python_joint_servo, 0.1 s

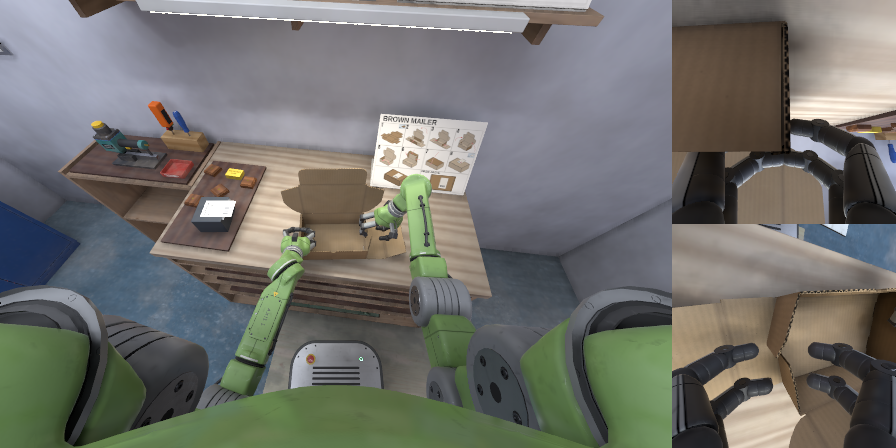R joints 3 -10 70 36 64 -121 -49, 509 -119 71, -1 37 -93, 0 93 37, 48, tips 19 -32 131, 18 32 131, -18 32 130, -18 -20 124. L joints -16 -38 40 92 -7 -47 -56, 512 139 66, 83 -1 -56, 4 100 3, 5, tips 19 11 130, 18 -11 128, -18 -5 129, -18 5 130. Torso joints 732. Base. Head 0 57. Camera 86 17 771, 55 -1 -83, 0 -100 1
right.servo_j([0.058, -0.168, 1.215, 0.621, 1.110, -2.106, -0.863])
right.gripper.move(0.048)
right.move_thumb(0.019, -0.032, 0.131)
right.move_index(0.018, 0.032, 0.131)
right.move_middle(-0.018, 0.032, 0.130)
right.move_ring(-0.018, -0.020, 0.124)
left.servo_j([-0.277, -0.672, 0.700, 1.602, -0.124, -0.829, -0.985])
left.gripper.move(0.005)
left.move_thumb(0.019, 0.011, 0.130)
left.move_index(0.018, -0.011, 0.128)
left.move_middle(-0.018, -0.005, 0.129)
left.move_ring(-0.018, 0.005, 0.130)
torso.move(0.732)
base.move(0.000, 0.000, 0.000)
head.move(0.002, 0.995)

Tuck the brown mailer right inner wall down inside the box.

right.servo_j([0.079, -0.169, 1.220, 0.610, 1.167, -2.117, -0.878])
right.move_middle(-0.018, 0.032, 0.131)
right.move_ring(-0.018, -0.030, 0.130)
left.servo_j([-0.278, -0.679, 0.698, 1.609, -0.130, -0.822, -0.975])
left.gripper.move(0.000)
left.move_thumb(0.019, 0.005, 0.127)
left.move_index(0.018, -0.002, 0.123)
left.move_middle(-0.018, 0.006, 0.122)
left.move_ring(-0.018, -0.005, 0.122)
base.move(0.000, 0.000, -0.001)
head.move(0.001, 0.993)
